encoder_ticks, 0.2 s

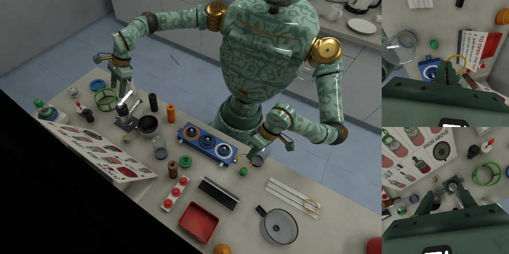R joints 85 59 -59 91 103 -111 -99, 591 -413 248, 37 -10 -92, -32 -95 -3, 60. L joints 57 36 -42 115 99 -130 -8, 513 179 158, 32 -11 -94, 89 -30 34, 4. Torso joints 287. Base. Camera 965 167 898, -49 -28 -82, -54 84 3
3013,2724,1371,3084,3221,786,923,60,2695,2454,1571,3362,3174,568,1959,4,287,0,0,2048

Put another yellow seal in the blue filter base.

3013,2725,1372,3084,3222,786,923,60,2704,2387,1514,3364,3151,559,1995,0,287,0,0,2048
